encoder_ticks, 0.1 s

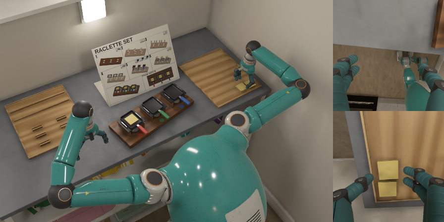R joints 120 132 -89 106 105 -91 7, 338 -567 54, 2 0 -100, 99 -11 2, 57, tips 0 -38 145, 12 36 146, -12 36 147. L joints 123 99 -58 117 -59 110 -41, 391 311 168, -2 -1 -100, -8 -100 1, 115, tips 0 67 145, 12 -66 146, -12 -65 146. Torso joints 347. Base. Camera -436 662 1431, 48 -43 -76, -63 -77 4
3413,3545,1037,3255,3241,1012,2127,57,0,-38,145,12,36,146,-12,36,147,3445,3173,1389,3376,1372,3297,1584,115,0,67,145,12,-66,146,-12,-65,146,347,0,0,2048

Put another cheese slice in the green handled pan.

3404,3546,1016,3262,3237,1042,2125,57,0,-38,145,12,37,146,-12,37,147,3445,3173,1390,3377,1372,3297,1584,116,0,67,145,12,-66,146,-12,-65,146,347,0,0,2048
